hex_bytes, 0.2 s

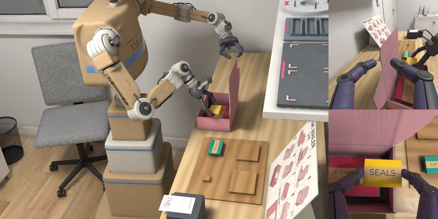R 114 1038 1642, 56 80 -19, -31 -1 -95, 63, tips 0 -41 146, 0 39 146. L 231 877 1833, 8 20 -98, -99 8 -6, 24, tips 0 21 146, 0 -20 147. Base. Camera 1140, -6 53 85, 99 11 0

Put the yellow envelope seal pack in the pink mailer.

75D5A078A8008008009D18008008008008008008008017F9800800800D01800800800800800800800800800
